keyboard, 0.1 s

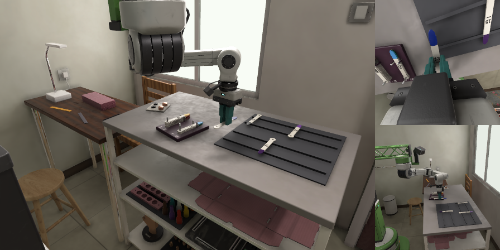R 139 380 819, 0 100 0, 70 0 -71, 15. Base. Camera 1321, -1 44 90, 100 1 0

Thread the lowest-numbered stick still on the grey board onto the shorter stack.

> a19 w11 e1 x5
